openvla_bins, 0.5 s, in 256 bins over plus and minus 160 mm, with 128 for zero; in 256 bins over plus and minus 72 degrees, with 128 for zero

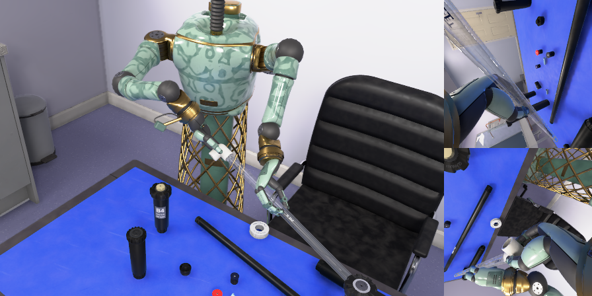R -4 11 1072, 67 66 -33, 20 27 94, 19, tips 13 23 104, 17 52 105, 4 56 105. L 141 144 999, 54 83 -14, 70 -35 62, 14, tips 12 -25 104, 16 -53 105, 3 -50 105. Camera 848, 6 -83 -56

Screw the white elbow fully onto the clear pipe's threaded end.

129 128 129 171 169 110 13 128 126 129 128 129 128 128 128 128 126 131 132 130 126 130 1 128 128 128 128 128 128 128 128 128
